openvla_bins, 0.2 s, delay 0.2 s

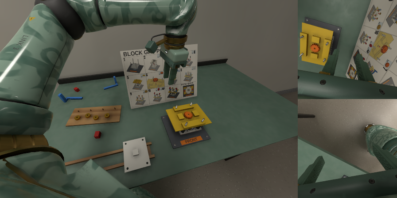R 438 179 172, 0 69 72, -52 62 -59, 110. L 80 -84 402, 0 70 72, -28 -69 67, 38. Base. Head 29 46. Camera 445, 0 -70 -72

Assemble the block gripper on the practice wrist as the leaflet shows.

128 128 128 128 128 128 255 106 99 132 129 127 126 88 128 128 128 128 128
